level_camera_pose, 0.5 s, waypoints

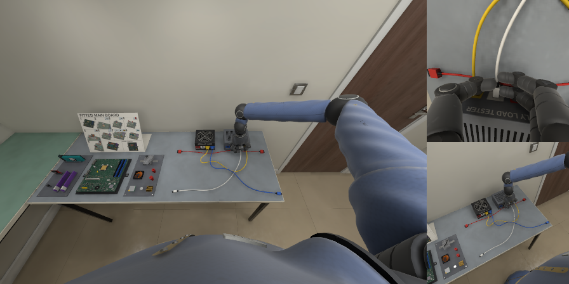R 195 862 628, 13 99 3, -99 13 2, 2, tips 0 -14 158, 15 8 159, -15 12 161. Base. Camera 1699, 0 77 64, 100 0 0
R549716407513599503401513502002t500500500i500500500m500500500 B500500500

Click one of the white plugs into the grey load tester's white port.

R548715409515599504401515505000t500509495i500495497m500490495
